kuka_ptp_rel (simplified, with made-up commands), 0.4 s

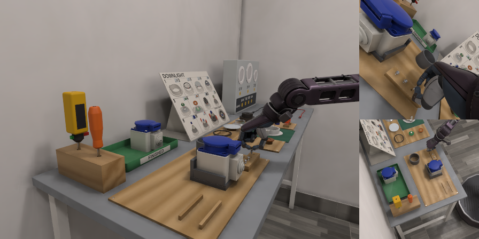R joints 88 56 -94 108 64 -54 33, 537 -174 39, 3 -7 -100, 90 44 0, 0, tips 14 29 90, 16 46 92, 5 36 57, -8 34 51, -18 34 46. Torso joints 549. Base. Camera 131 372 283, 80 -56 -23, -57 -82 0

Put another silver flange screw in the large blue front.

PTP_REL {A1 9.18, A2 -5.23, A3 3.03, A4 2.99, A5 3.17, A6 -14.52, A7 10.02}
SET_torso({t1 -2.0})
